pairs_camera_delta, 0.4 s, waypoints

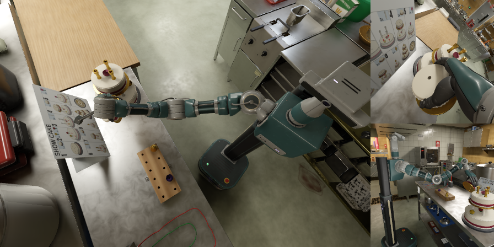R -380 -61 824, -8 36 93, -55 -79 26, 96, tips 16 -8 123, 21 112 119, 4 111 123, -12 109 121, -28 106 100. Base. Camera 1822, 8 -40 -91

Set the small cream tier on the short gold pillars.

position x=+5 y=-66 z=-45 rotation rx=-7.4 ry=-11.1 rz=+6.7 grip=-6 thumb thumb_x=-4 thumb_y=+19 thumb_z=+2 index index_x=-2 index_y=-9 index_z=+3 middle middle_x=+1 middle_y=-13 middle_z=+2 ring ring_x=+1 ring_y=-5 ring_z=+1 | base forward=+0 left=+0 turn_left=+0.0
